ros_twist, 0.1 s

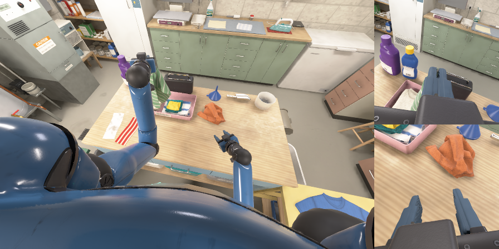R 471 -108 184, 73 33 -60, 57 -78 25, 51. L 624 325 511, 92 30 -27, 31 -95 0, 3. Base. Camera 98 15 851, 52 11 -85, 21 -98 0

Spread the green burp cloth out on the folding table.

right_twist: {linear: {x: -0.013, y: 0.031, z: -0.005}, angular: {x: 0.31, y: -0.12, z: -0.08}}
right_gripper: {position: 0.051}
left_twist: {linear: {x: -0.018, y: -0.148, z: -0.008}, angular: {x: -0.01, y: 0.01, z: -0.07}}
left_gripper: {position: 0.000}
cmd_vel: {linear: {x: 0.000, y: 0.000}, angular: {z: 0.00}}
